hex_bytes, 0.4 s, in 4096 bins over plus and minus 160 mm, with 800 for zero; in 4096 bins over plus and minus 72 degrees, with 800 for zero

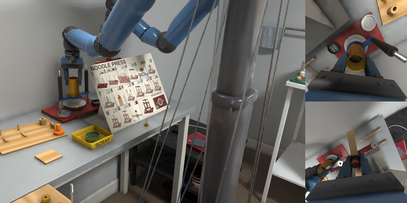R -202 313 1494, -11 98 18, 85 0 53, 27. L -346 448 1329, 0 100 0, -99 0 -12, 50. Base. Camera 595, 2 37 93, 100 -6 0

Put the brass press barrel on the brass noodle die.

800800800800800800FFF7FD7F680B8008008003D0800800800
